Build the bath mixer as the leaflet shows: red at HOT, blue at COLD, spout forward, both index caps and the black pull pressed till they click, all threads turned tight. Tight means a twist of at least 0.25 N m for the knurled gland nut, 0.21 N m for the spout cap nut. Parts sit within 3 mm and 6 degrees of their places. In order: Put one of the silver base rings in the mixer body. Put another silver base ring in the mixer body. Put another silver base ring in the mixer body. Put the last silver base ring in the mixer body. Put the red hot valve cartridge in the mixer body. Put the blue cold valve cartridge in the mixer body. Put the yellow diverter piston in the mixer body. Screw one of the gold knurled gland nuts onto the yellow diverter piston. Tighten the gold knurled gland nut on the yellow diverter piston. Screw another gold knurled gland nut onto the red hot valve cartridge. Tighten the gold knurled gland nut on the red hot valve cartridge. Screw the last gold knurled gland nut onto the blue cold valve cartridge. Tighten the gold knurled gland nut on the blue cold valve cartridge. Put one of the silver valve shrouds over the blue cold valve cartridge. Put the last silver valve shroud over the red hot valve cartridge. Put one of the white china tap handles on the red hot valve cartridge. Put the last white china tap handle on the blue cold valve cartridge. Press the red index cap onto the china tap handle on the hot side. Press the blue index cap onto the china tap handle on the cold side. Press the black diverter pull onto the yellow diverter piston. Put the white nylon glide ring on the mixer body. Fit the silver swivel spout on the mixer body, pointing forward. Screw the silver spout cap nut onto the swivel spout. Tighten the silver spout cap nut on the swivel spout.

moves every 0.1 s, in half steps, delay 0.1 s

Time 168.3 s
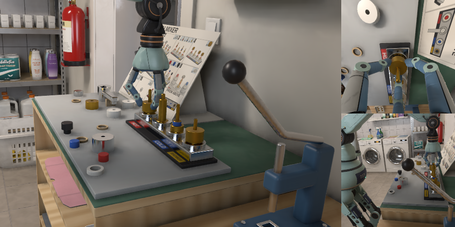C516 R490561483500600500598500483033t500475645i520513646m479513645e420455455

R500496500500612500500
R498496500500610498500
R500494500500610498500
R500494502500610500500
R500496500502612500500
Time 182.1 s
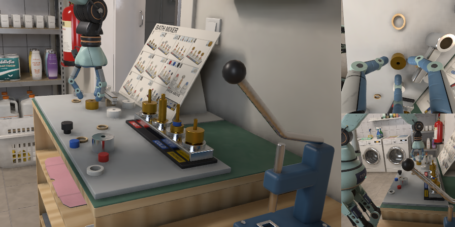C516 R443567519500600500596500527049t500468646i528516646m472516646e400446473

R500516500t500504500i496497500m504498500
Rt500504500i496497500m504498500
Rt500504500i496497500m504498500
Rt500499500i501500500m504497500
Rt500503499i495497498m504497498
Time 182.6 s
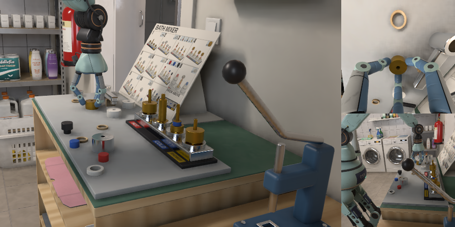C516 R444571519500600500596500527037t500473647i523514647m478513647e401448474

Rt500510496i487492494m512493494
Rt500514495i483490492m515492492
hold
R500500500t500512496m514493494
Rm513492494
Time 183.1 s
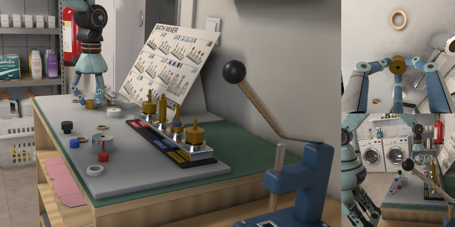C516 R444571519500600500596500527035t500474646i522513646m479512646e401448474

R502496498500498500500
R508480490500490500500
R519460479500476500500
R540454458500452500500
R558458440500432500500t500513495i484490493m515492493
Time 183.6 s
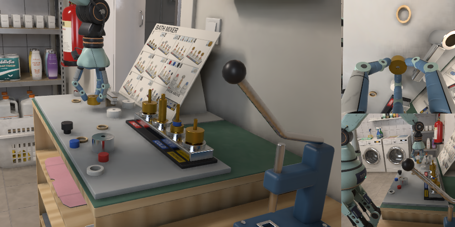C516 R447566515500600500592500540035t500474646i522513646m479512646e400445471

R563460431498422500500t500515494i482489491m517491492
R565460429498418498500t500516493i480488490m519490491
R565460429500418498500t500517493i479487489m520489490
R567460429498418500500
R565460429498418500500
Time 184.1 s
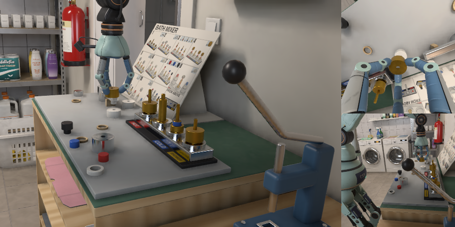C516 R464555496500600501541499591034t500474646i522513646m479512646e404441460

R567460429498418498500
R567460429498418498500
R567462427498416500500
R567468427498416500500
R567474427500416498500
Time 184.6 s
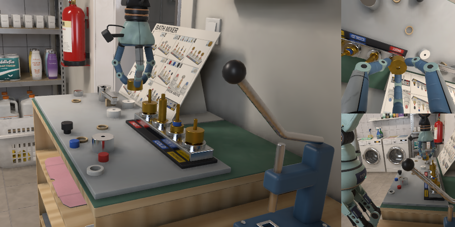C516 R482544477499600500465500594034t500474646i522513646m479512646e409441450

R561480433500424498500
R552484444498436498500
R540492458498448498500
R533500465498458500500
R544504454500448500500
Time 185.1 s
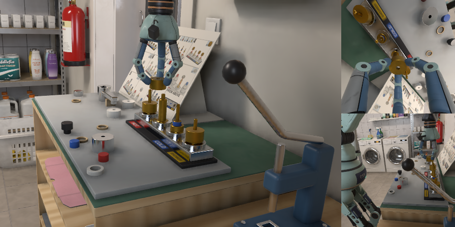C516 R496540461500600500418500557034t500474646i522513646m479512646e416446444

R556510440500432500500
R550514444500438498500
R536512458500454498500
R517506481498476498500i480486489
R506502494
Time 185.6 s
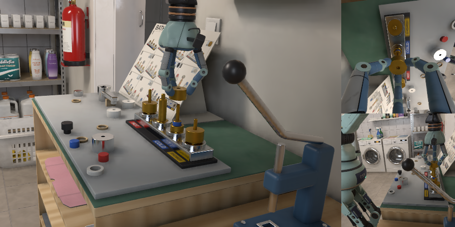C516 R507543449500600500401500511034t500474646i522513646m479512646e424455438

R502500500500498500500
R500500500500500500500
hold
hold
R498508502
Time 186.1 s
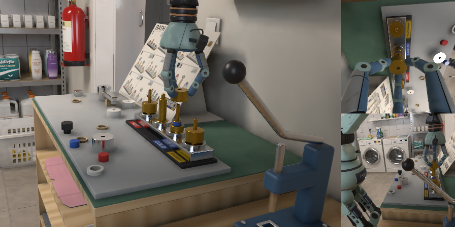C516 R507543448500600500400500510034t500474646i522512646m480512646e425456438

R498518502
R498528502
R500534500
R500530500
R500520500
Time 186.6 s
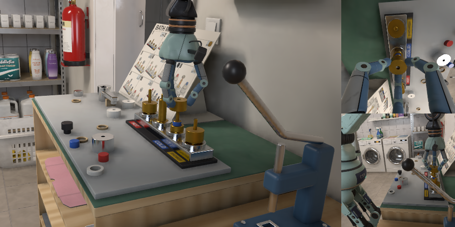C516 R507550449500600500400500510034t500474646i522512646m480512646e426457438

R500524500
R500532500
R500536500
R500532500
R500520500
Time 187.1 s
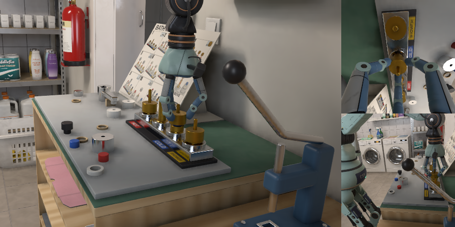C516 R507558449500600500400500510034t500474646i522512646m480512646e428461439

hold
hold
R500502500500546500500t500521490i476484486m523487487
R500502500502592500500t500530483i465478474m534480475
R500502500502610500500t500532481i463477472m536479473
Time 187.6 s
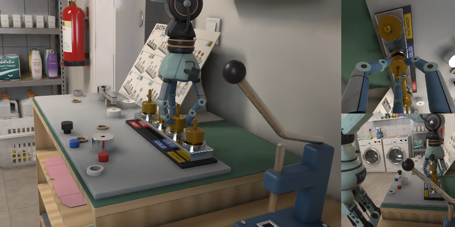C516 R507559449500600500405500533034t500475646i522512646m480512646e428462439

R500500498500612500500i462478471
R500500498500612500500
R498500500502610500500
R498500500502612500500
R498500500500610500500
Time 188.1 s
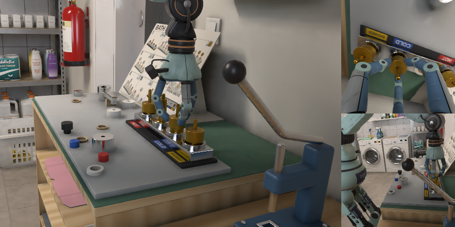C516 R508560449500600500481500598033t500475645i521512646m480512646e428462439

R498500500500612500500
R498500500502612500500
R498500500502610500500
R498500502500612500500
R498500502500612500500m536478472
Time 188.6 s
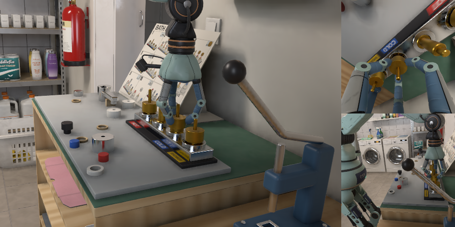C516 R508560448500600500576500565033t500476645i522513646m480513646e429462439

R498500502502610500500
R498500502502610500500
R498500502502610500500
R500500502500612500500
R500500502500612500500
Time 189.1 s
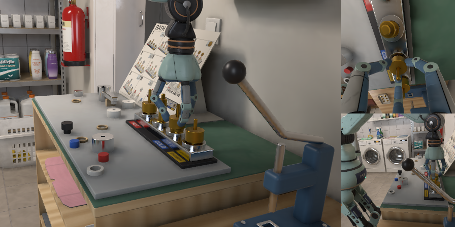C516 R507560448500600500595500467033t500476645i522513646m480513646e428462439

R500500502502610500500
R500500502502610500500
R500500502500610500500
R500500502500612500500
R500500502502610500500
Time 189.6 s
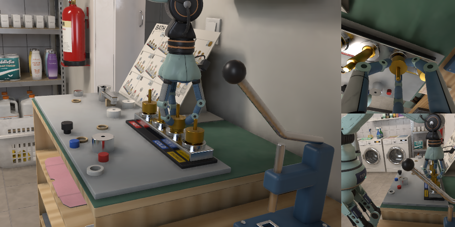C516 R507560448500600499520499402033t500476645i522513646m480513646e429462439

R502500500502612500500
R502500500500612500500
R502500500500612500500
R500500500500610498500
R500500500500604498500t500524488i470481481m528482481
